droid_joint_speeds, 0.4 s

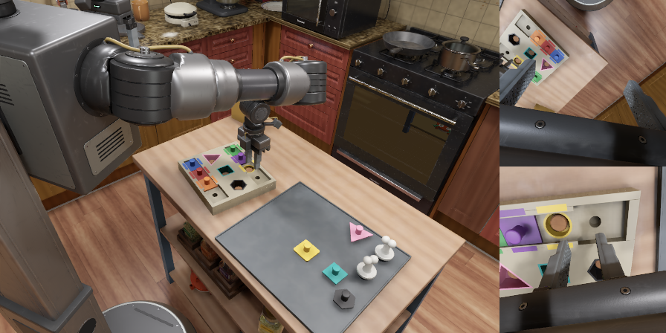R joints 75 35 -105 87 -66 -11 -11, 515 -285 84, 0 0 -100, -46 -89 0, 32. L joints 136 5 -92 125 -61 37 -141, 315 14 490, 0 0 -100, 0 100 0, 110. Torso joints 913. Base. Camera -353 -615 832, 72 28 -64, 38 -92 2

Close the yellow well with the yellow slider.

[-0.08, 0.63, -0.03, 0.52, 0.11, -0.18, -0.17, 0.71, 0.00, -0.01, 0.00, -0.01, 0.00, 0.00, 0.00, 0.00, 0.000, 0.000, 0.000, 0.000]
